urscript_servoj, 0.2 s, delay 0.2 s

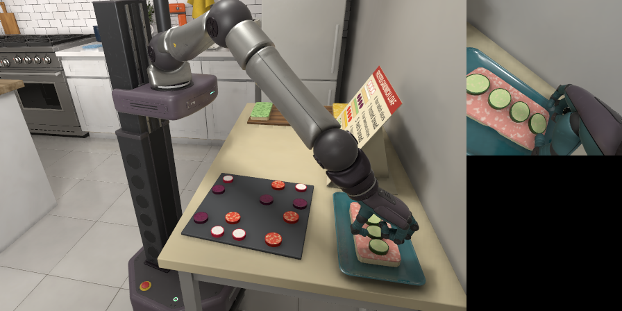R joints 28 74 4 50 39 32 -70, 731 -239 54, 0 0 -100, 97 22 0, 32, tips 15 15 108, 15 80 110, 6 43 74, -10 40 66, -22 39 59. Torso joints 768. Base. Camera 683 -800 522, -40 78 -47, 90 44 -4
servoj([0.4882, 1.2939, 0.0626, 0.8752, 0.6836, 0.5648, -1.2229])
rq_move(171)
set_thumb([0.015, 0.015, 0.108])
set_index([0.015, 0.080, 0.110])
set_middle([0.006, 0.043, 0.074])
set_ring([-0.010, 0.040, 0.066])
set_little([-0.022, 0.039, 0.059])
set_torso([0.768])
set_base([0.000, 0.000, 0.0000])

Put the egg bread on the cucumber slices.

servoj([0.4528, 1.0905, -0.0088, 0.9613, 0.6727, 0.6689, -1.1297])
rq_move(80)
set_thumb([0.018, -0.009, 0.125])
set_index([0.015, 0.101, 0.125])
set_ring([-0.010, 0.040, 0.065])
set_little([-0.021, 0.039, 0.059])
set_torso([0.767])
